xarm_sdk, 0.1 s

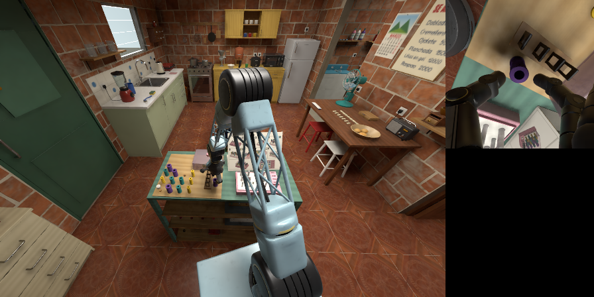R 653 60 952, 9 2 -100, 97 22 9, 45, tips 0 -35 176, 30 124 158, 0 33 178, -30 125 157. Base. Head -15 41. Camera 21 181 1765, 73 -20 -65, -27 -96 0
arm.set_servo_cartesian([653.5, 60.3, 952.2, 175.0, -0.1, 102.9])
arm.set_gripper_position(252)
arm.move_thumb(0.0, -35.4, 176.1)
arm.move_index(30.3, 123.5, 158.1)
arm.move_middle(0.0, 33.0, 177.7)
arm.move_ring(-30.3, 124.6, 157.1)
base.move(0.0, 0.0, 0.0)
head.move(-15.4, 40.6)

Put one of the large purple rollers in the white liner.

arm.set_servo_cartesian([654.4, 59.7, 939.7, 174.8, 0.0, 102.9])
arm.move_thumb(0.0, -35.1, 176.3)
arm.move_index(30.3, 125.9, 156.4)
arm.move_middle(0.0, 32.5, 177.7)
arm.move_ring(-30.3, 123.9, 157.7)
